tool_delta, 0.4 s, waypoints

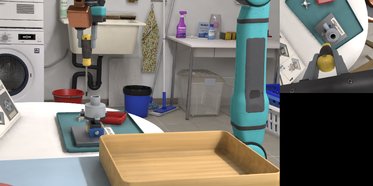R -162 186 1496, 1 100 0, 98 -1 -19, 31. Camera 1217, 1 22 98, 100 -5 0

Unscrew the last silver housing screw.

R490515490501500615492
